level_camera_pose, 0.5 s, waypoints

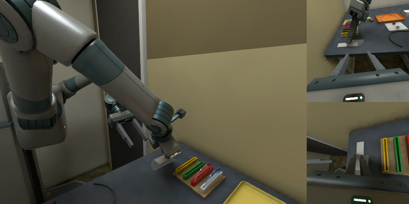R 47 332 506, 13 80 58, 48 47 -75, 15. L -71 311 564, 58 56 -59, -71 0 -70, 70. Camera 359, 0 23 97, 100 1 0
R512583377513580558548547425015 L482578391558556441429500430070

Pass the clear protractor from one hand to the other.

R498585366512580558547547425016
